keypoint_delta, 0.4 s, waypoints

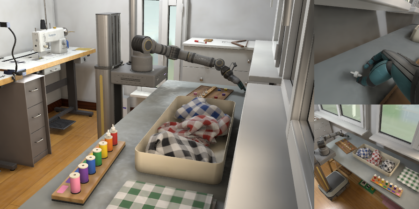R 553 549 1952, 66 75 6, 9 0 -100, 17, tips 13 19 105, 13 60 105, 5 37 63. Base. Camera 580, 1 32 95, 100 -2 0

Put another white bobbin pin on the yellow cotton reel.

R520516501500500495500500504t500500500i500500500m500500500 B500500500
